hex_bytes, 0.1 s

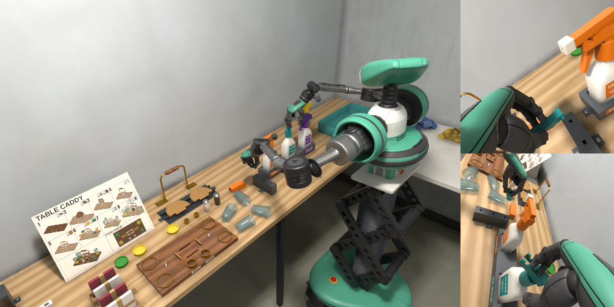R 300 842 1637, 0 100 0, -98 0 -22, 39, tips 16 20 125, 26 74 127, 6 73 127, -10 42 63, -22 40 57. L 50 935 1388, 9 99 11, 63 2 -78, 9, tips 16 -33 124, 24 -58 125, 6 -55 125, -10 -43 56, -22 -42 51. Base. Camera 1100, -4 52 85, 100 7 0

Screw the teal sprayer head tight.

7CA8397BC8008008006888008008007F68168008008008008008028127FD7FF8108BE8A37DD8758F7704FFF800800800800800800800800800800800800800800800800800800
